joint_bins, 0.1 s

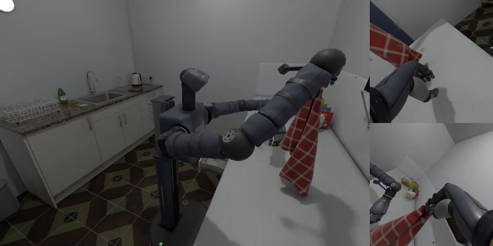R joints 112 21 -59 58 126 -67 -34, 567 13 1393, 21 58 -79, 6 80 60, 0, tips 15 38 125, 22 52 126, 1 52 127, -12 47 121, -28 48 110. L joints 83 59 -67 103 114 -79 -40, 478 206 1023, 0 0 -100, -9 100 0, 29, tips 15 -25 124, 21 -68 125, 4 -68 125, -13 -69 122, -28 -70 109. Torso joints 643. Base. Camera 411 -760 1525, -41 81 -41, 89 45 -1

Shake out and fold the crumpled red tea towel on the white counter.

125 133 129 131 128 123 125 0 128 128 128 128 128 128 128 128 128 128 128 128 128 128 128 128 128 128 128 128 128 128 77 128 128 128 128 128 128 128 128 128 128 128 128 128 128 128 128 128 128 128
